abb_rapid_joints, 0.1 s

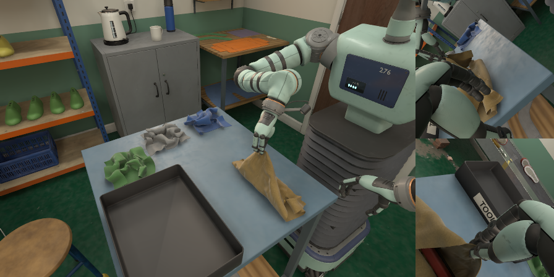R joints 69 36 -48 111 73 -109 91, 529 -34 132, 5 1 -100, 96 28 5, 0, tips 13 35 105, 19 41 105, 4 39 106. L joints 36 58 -12 109 132 -99 -18, 445 221 112, 0 -14 -99, -4 99 -14, 48, tips 13 -9 104, 18 -69 106, 4 -70 105. Torso joints 200. Base. Camera 935 335 576, -41 -68 -60, -85 52 -1
T_ROB_R: MoveAbsJ [69.2,36.5,-47.5,111.4,73.5,-108.8,91.3], vmax, fine, tool0;
T_ROB_R: g_MoveTo 0.0;
T_ROB_R: Set_thumb [12.8,34.6,105.5];
T_ROB_R: Set_index [18.9,40.7,105.1];
T_ROB_R: Set_middle [4.4,38.5,105.7];
T_ROB_L: MoveAbsJ [36.1,57.9,-12.0,108.7,131.8,-99.1,-17.8], vmax, fine, tool0;
T_ROB_L: g_MoveTo 48.1;
T_ROB_L: Set_thumb [12.9,-8.9,104.4];
T_ROB_L: Set_index [17.7,-69.4,105.5];
T_ROB_L: Set_middle [3.7,-69.8,105.1];
Set_torso [200.3];
Set_base [0.0,0.0,0.0];

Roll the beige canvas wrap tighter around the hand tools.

T_ROB_R: MoveAbsJ [69.5,36.8,-47.6,112.8,73.5,-109.8,92.6], vmax, fine, tool0;
T_ROB_R: g_MoveTo 0.2;
T_ROB_R: Set_thumb [15.2,59.1,94.7];
T_ROB_R: Set_index [15.3,25.4,97.6];
T_ROB_R: Set_middle [4.2,31.4,101.7];
T_ROB_L: g_MoveTo 48.6;
T_ROB_L: Set_thumb [12.6,-8.4,104.4];
T_ROB_L: Set_index [17.5,-69.4,105.4];
T_ROB_L: Set_middle [3.5,-69.3,105.2];
